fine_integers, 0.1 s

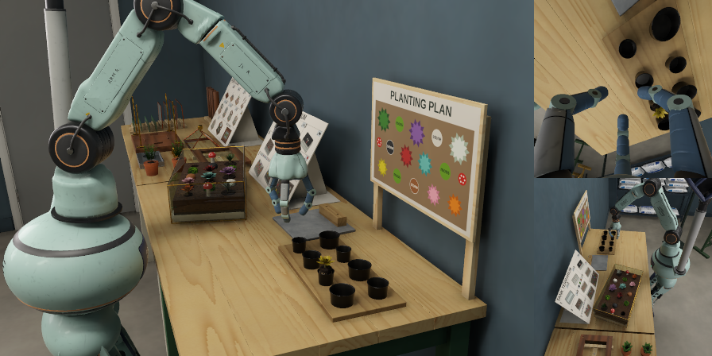R 442 -178 149, 0 1 -100, 49 -87 -1, 49, tips 0 -33 147, 28 16 147, -28 16 147. Base. Camera 60 -1293 626, 27 91 -32, 95 -30 -4
44223,-17830,14860,-30309,-7990,27,4917,0,-3278,14682,2797,1632,14682,-2822,1632,14650,0,0,0

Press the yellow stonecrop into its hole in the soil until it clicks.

45963,-23027,14218,-30314,-8418,-49,4952,0,-3302,14680,2764,1598,14677,-2850,1666,14645,-11,2,2
